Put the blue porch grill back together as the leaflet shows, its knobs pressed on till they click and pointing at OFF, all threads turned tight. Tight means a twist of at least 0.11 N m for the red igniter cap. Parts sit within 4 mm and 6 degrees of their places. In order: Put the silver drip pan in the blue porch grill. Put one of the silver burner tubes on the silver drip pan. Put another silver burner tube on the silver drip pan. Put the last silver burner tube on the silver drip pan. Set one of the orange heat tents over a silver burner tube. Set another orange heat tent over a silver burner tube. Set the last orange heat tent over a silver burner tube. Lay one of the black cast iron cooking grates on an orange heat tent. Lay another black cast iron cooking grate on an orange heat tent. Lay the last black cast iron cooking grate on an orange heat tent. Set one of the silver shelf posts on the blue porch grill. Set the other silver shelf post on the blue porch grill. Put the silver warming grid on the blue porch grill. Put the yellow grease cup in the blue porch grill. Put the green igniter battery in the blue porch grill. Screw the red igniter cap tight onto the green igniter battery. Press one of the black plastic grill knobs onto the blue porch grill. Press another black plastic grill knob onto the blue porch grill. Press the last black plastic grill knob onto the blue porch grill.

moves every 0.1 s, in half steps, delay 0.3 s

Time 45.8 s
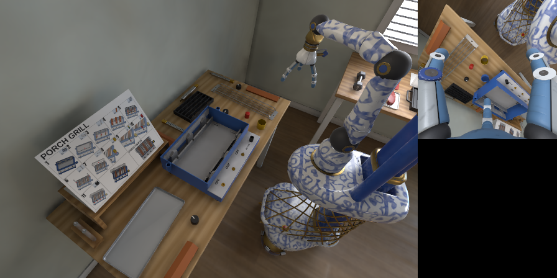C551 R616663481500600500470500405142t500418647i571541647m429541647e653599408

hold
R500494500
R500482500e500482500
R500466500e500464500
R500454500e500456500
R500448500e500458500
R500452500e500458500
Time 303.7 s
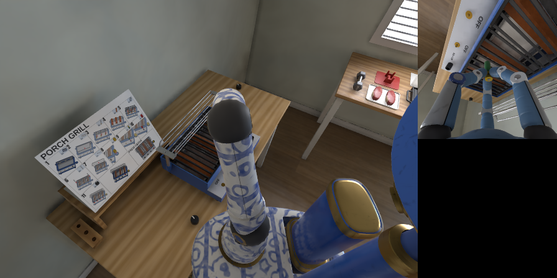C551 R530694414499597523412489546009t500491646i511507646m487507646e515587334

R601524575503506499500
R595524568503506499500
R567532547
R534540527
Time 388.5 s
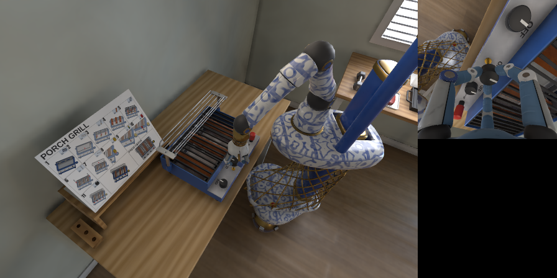C551 R539717390500600501415500552029t500482644i520513645m478513645e591595412

R500500500
hold
hold
hold
hold
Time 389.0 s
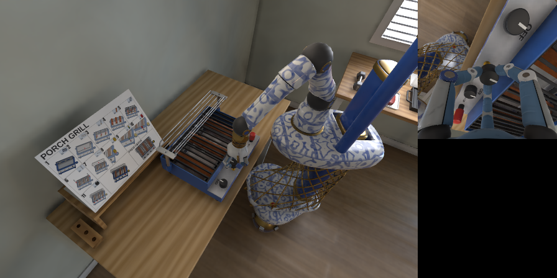C551 R538718390500600500415500553029t500482644i520513645m478513645e590596411

hold
R501498503
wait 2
Rt500535476i455476457m546473454
hold
R500502500
R503512499500504500500
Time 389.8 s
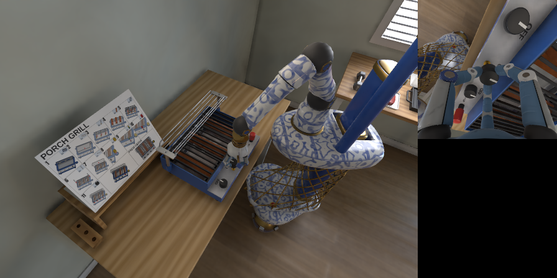C551 R538717390500600500415500553029t500482644i520513645m478513645e590596411

R505522498503508499500
R504528500
R502528501500502500500
R502526501
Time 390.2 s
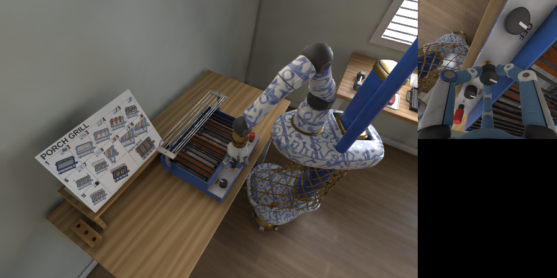C551 R539719390500600500416500555029t500482644i520513645m478513645e589597410

R500520500
R500512500
hold
hold
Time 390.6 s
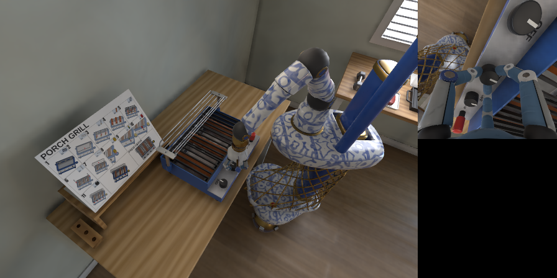C551 R539725390501600501417500556029t500482644i520513645m478513645e587600408

R499510502
R499516502
R500520500
R499522502t500537472i457473458m545474458
R499526502
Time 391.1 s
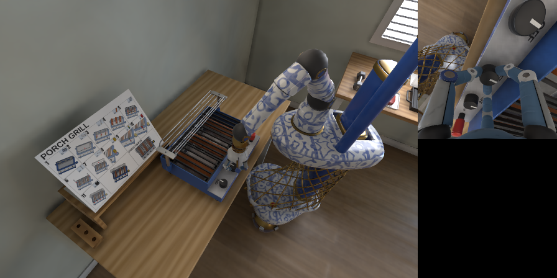C551 R539726390500600500417500556029t500482644i520513644m478513645e586600408

R499530502
R499530502
hold
hold
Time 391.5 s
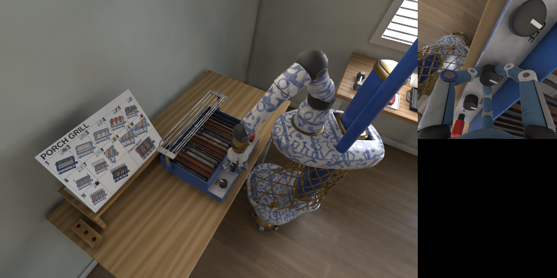C551 R539726390500600500417500556029t500482644i520513644m478513644e586600407

R501520503
R501510503
R499502502
R499496502
R499496502
hold
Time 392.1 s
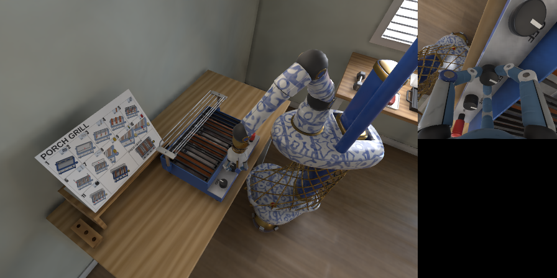C551 R539726390500600501417500556029t500481644i520512644m478512645e587600408

hold
R499500502
R499504502t500530481i464478472m538479472
Rt500511495i486491494m515491494
Rt500499500i500500501m500500501
R502504501t500499500i500501500m499500500
Rt500499499i501501499m499501499
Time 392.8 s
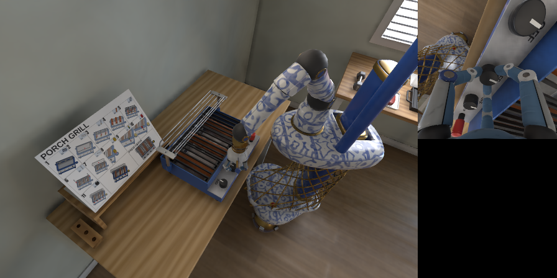C551 R539726390500600501417500556030t500481645i520512645m478512645e586600408

Rt500499499i501501499m499501499
Rt500493500i504502500m496503500
R500502500t500489501i507504501m493504501
Rt500490502i508504502
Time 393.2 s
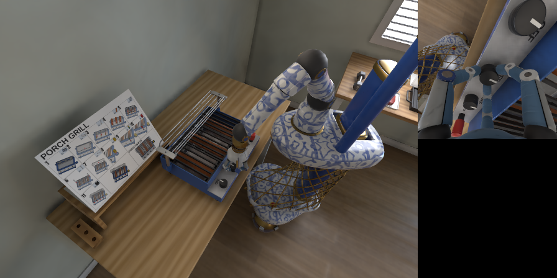C551 R539726390500600501417500556035t500478644i523514645m475514645e586600408

Ri504502501m498502501
Ri501500501m500500501
hold
hold
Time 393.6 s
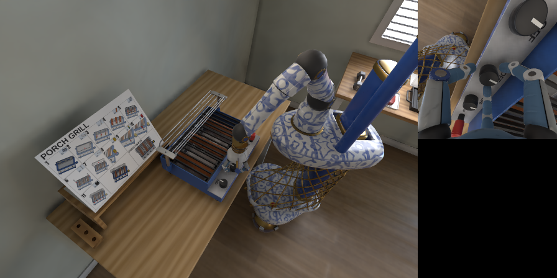C551 R539726390501600501417500556052t500466646i530517646m470517646e586600408

hold
R500472500
R502440501t500496500i503501500m498502500
R507418505t500491500i508504500m493504500
R514410508t500487500i511506500m489506500
R524418514m491505500
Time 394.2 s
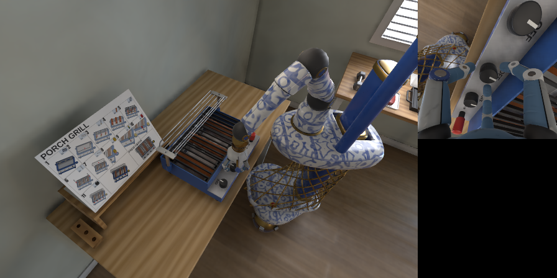C551 R539720390500600500417500556053t500466646i530517647m470517647e590597410

R537428520t500495500
R542434524
R546438525i501501500
R544444525
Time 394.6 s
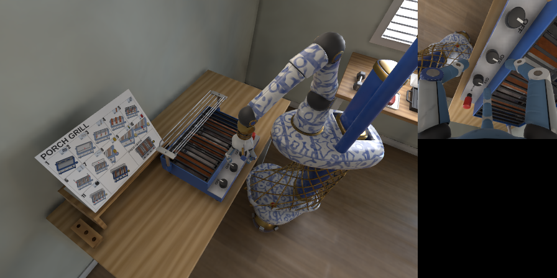C551 R544702393500600500417500556076t500453646i540523647m460523647e601587418

R536452522
R521472513
R507490503
hold
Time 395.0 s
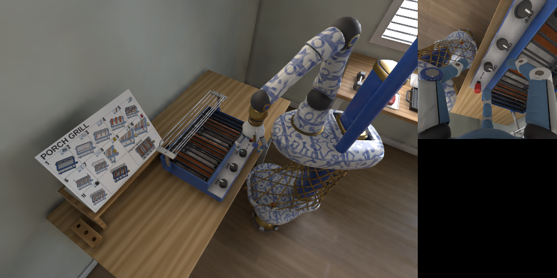C551 R553690398500600500417500556077t500453646i541523647m459523647e613581428

hold
hold
hold
hold
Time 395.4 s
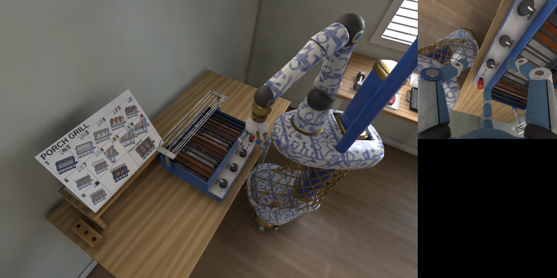C551 R554689398500600501417500556078t500453646i541523647m459523647e614581429

hold
hold
hold
hold
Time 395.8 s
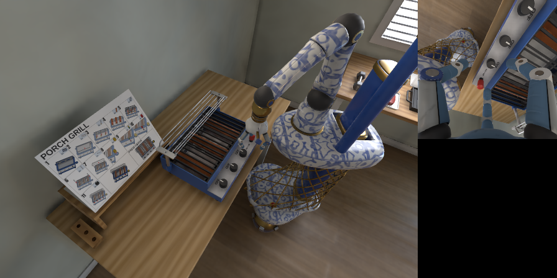C551 R554689398500600501417500556078t500453646i541523647m459523647e614581429

hold
hold
hold
hold
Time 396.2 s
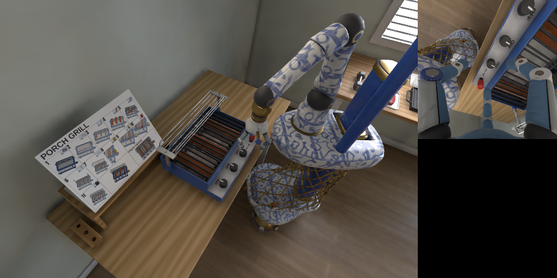C551 R554689398500600501417500556078t500453646i541523647m459523647e614581429

done
